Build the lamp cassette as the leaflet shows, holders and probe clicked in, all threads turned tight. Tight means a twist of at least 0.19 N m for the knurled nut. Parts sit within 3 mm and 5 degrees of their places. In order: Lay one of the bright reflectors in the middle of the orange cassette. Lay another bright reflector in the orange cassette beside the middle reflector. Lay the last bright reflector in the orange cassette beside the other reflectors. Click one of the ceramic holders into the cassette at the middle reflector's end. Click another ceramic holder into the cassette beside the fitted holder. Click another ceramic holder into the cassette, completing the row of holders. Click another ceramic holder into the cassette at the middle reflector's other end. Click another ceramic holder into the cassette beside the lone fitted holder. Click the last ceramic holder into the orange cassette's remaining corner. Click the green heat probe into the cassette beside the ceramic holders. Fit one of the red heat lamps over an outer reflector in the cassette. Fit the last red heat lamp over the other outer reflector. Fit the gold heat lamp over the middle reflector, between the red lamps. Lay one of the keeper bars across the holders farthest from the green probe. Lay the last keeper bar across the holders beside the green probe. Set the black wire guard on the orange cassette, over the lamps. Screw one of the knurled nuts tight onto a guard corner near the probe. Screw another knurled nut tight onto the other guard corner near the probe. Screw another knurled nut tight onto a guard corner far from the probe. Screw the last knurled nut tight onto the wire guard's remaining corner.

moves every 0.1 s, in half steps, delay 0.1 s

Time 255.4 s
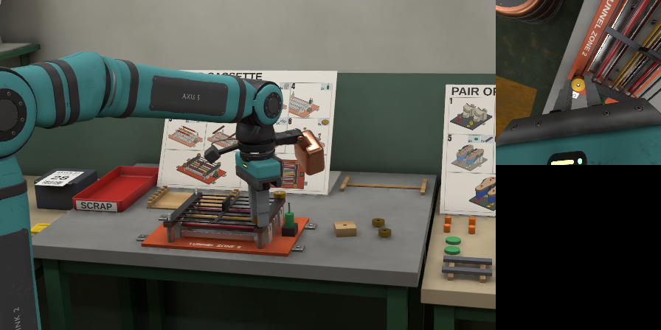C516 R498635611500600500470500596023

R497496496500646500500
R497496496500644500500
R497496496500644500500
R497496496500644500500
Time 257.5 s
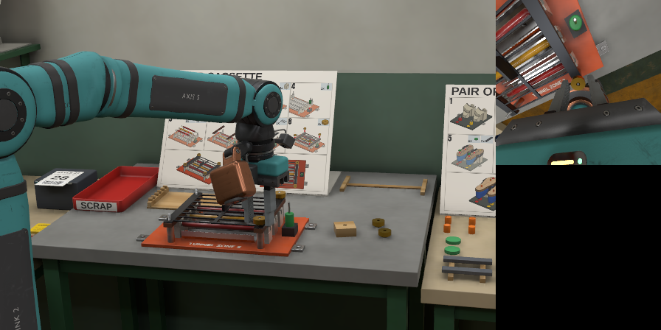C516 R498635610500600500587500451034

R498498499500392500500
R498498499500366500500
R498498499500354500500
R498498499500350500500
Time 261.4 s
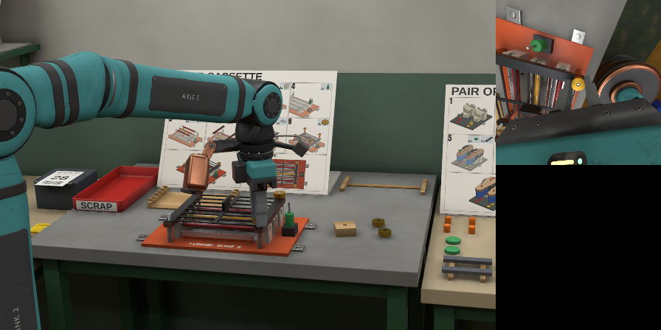C516 R498635610500600500524500403023

R499498497500624500500
R499498497500638500500
R499498497500642500500
R499498497500644500500
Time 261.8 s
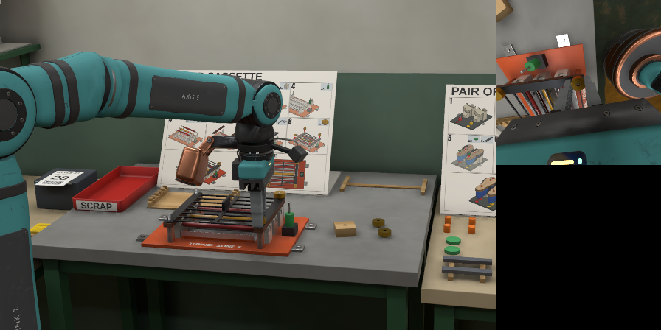C516 R498635611500600500462500408023

R499498497500644500500
R499498497500644500500
R499498497500644500500
R497498496500644500500
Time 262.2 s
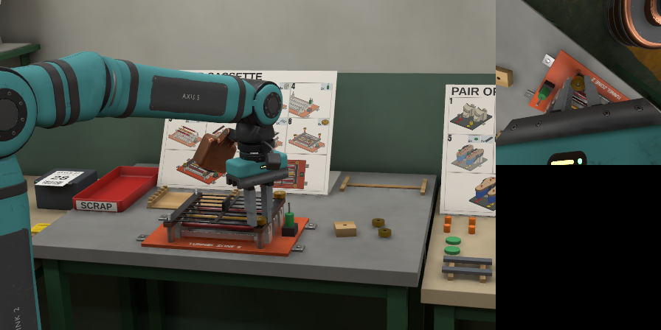C516 R498635611500600500408500461023

R497498496500644500500
R497498496500644500500
R497498496500644500500
R497496496501644498500
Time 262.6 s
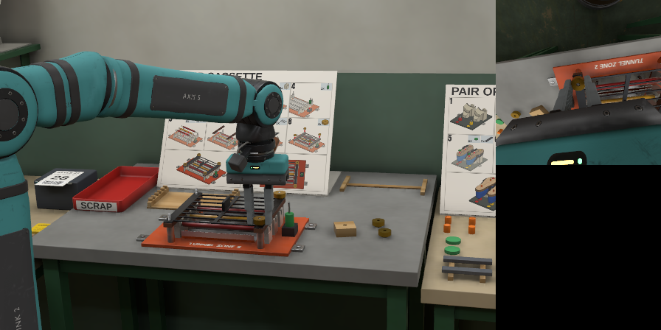C516 R498635611500600500404500529023

R497496496501644498500
R497496496501644498500
R497496496500646500500
R497496496500646500500
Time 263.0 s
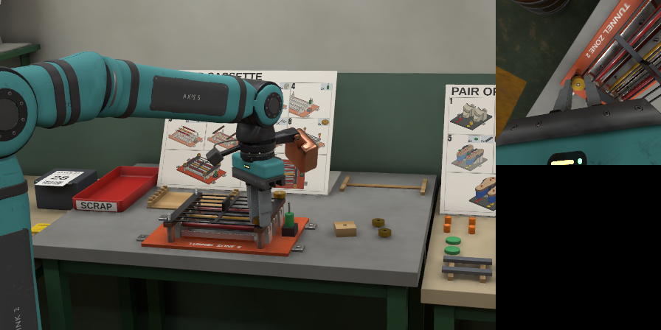C516 R499635611500600500461500592023

R497496496500644500500
R497496496500644500500
R496496498500644500500
R496496498500644500500
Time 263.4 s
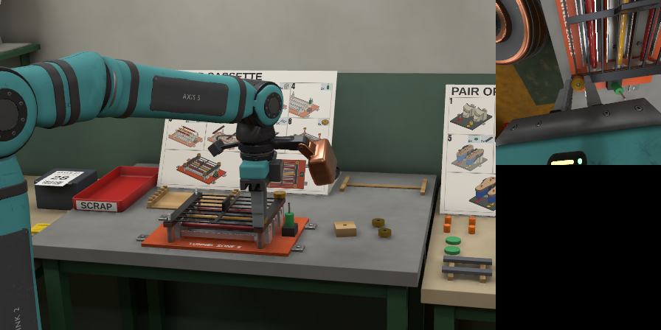C516 R499635610500600500538500592023

R496496498500644500500
R496496498500644500500
R496496498500644500500
R496496498500644500500
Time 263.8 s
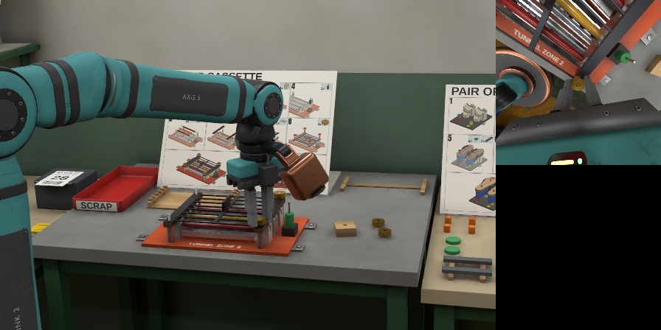C516 R498635610500600500592500538023

R496496498500644500500
R498496499500636500500
R498496499500600500500
R498496499500558500500
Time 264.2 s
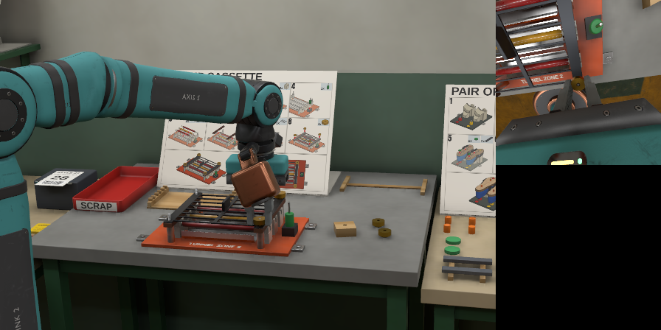C516 R498635610500600500593500463023

hold
R498496499500506500511
hold
hold
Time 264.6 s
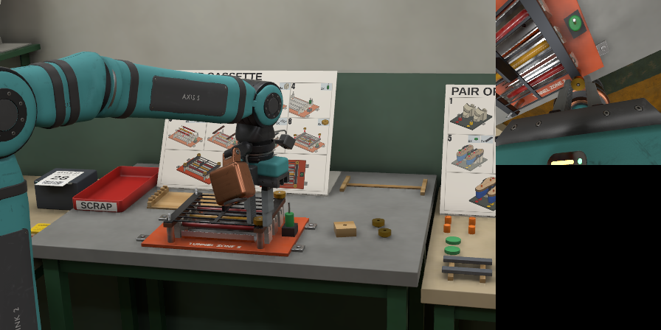C516 R498635610500600500586500448034

hold
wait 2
R499498497500484500500
R499500497500464500500
R499500497500426500500
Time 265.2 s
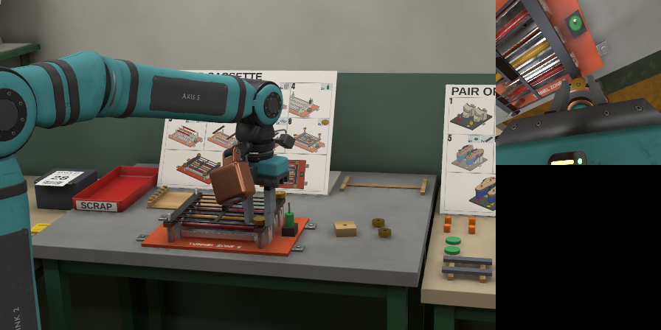C516 R498635610500600500587500452034

R498500499500392500500
R498498499500366500500
R498498499501354498500
R498496499501350498500
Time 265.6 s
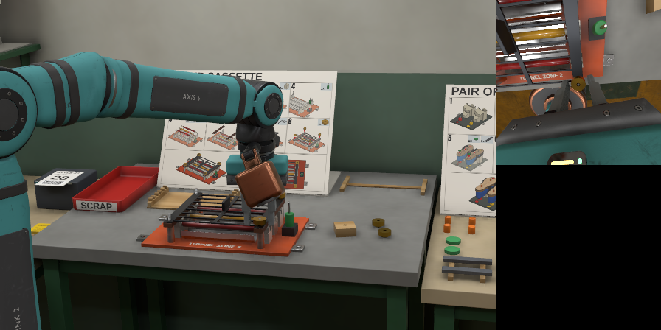C516 R498635610500600500600500507034

R498498499501348498500
R498498499500348500500
R498498499500348500500
R499498497500348500500
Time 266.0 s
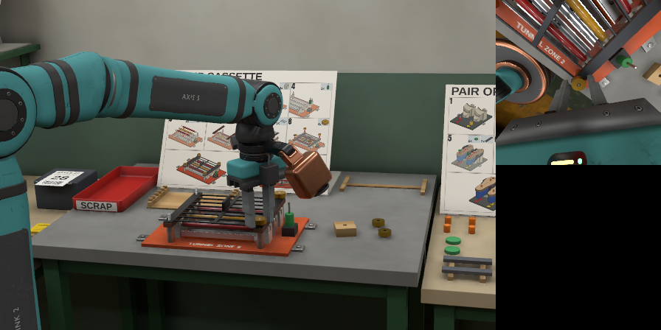C516 R498635610500600500570500571034

R499496497501348498500
R499498497501348498500
R498498499500350500500
R498498499500350500500
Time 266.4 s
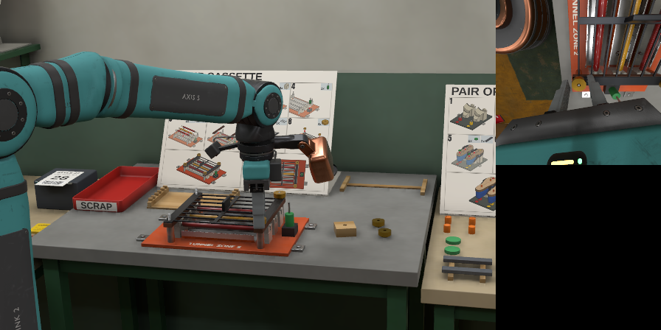C516 R498635610500600500484500599034

R498498499500350500500
R499498497502348501500
R499498497500348500500
R498498499500348500500
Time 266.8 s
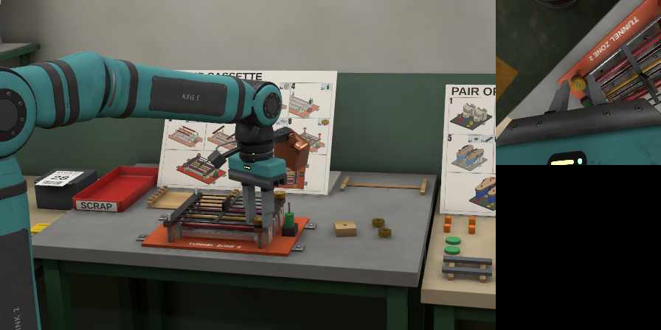C516 R498635610500600500416501555034

R498498499500350500500
R498496499499350502500
R501496498499350502500
R500498500499348502500
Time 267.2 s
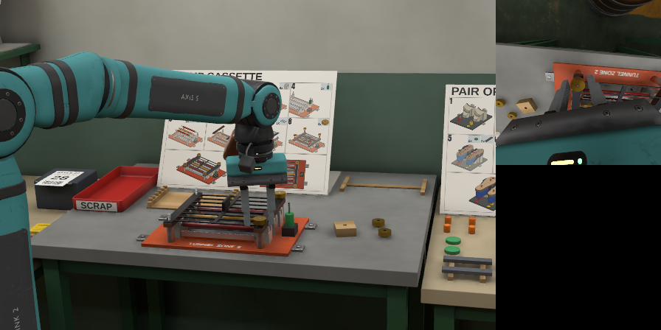C516 R498635610501600500403501475034

R500498500500356500500
R498498499500394500500
R498498499500440500500
hold
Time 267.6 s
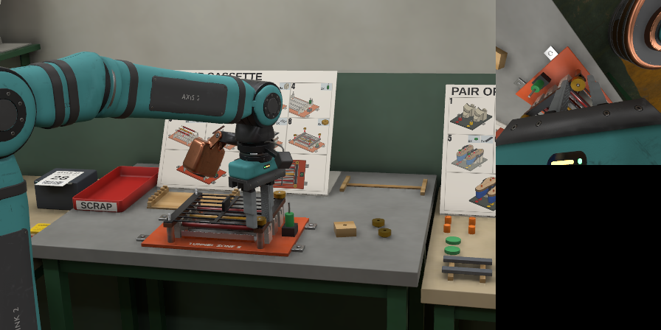C516 R498635610501600500444501417034

hold
hold
hold
R499498497500500500466
hold
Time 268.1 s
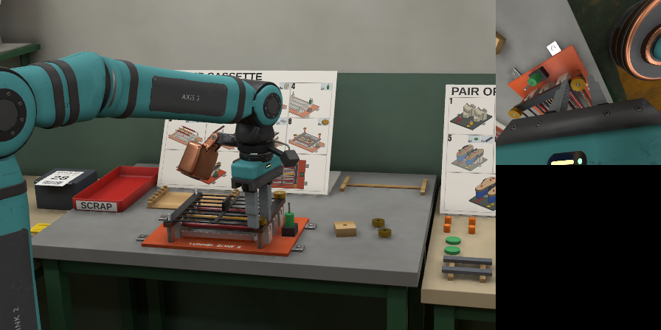C516 R498635610500600500448500414034

hold
hold
hold
hold
R497498496500546500500
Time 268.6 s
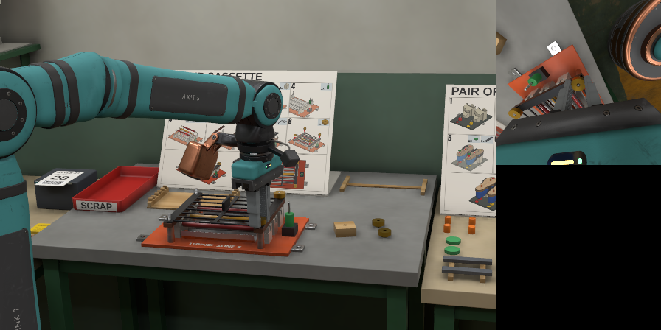C516 R498635611500600500449500414023

R497498496500590500500
R497498496500630500500
R497498496500644500500
R497498496500648500500
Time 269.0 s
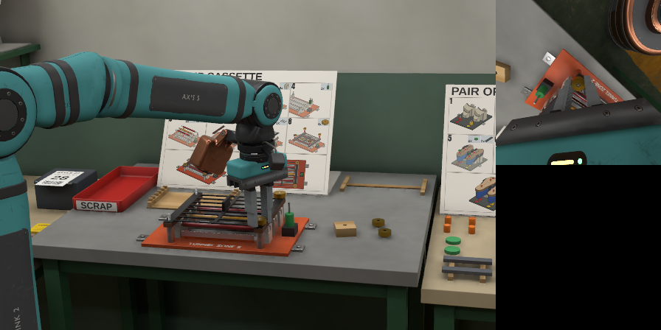C516 R498635611500600500411500455023

R497498496500648500500
R497496496500648500500
R497496496500650500500
R497496496500650500500
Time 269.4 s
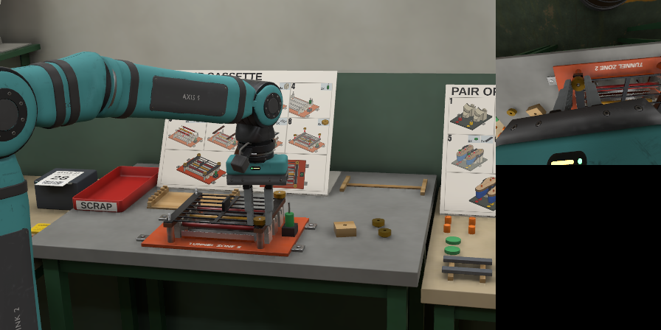C516 R498635611500600500406500533023

R497496496500650500500
R497496496500650500500
R497496496500650500500
R497496496500650500500
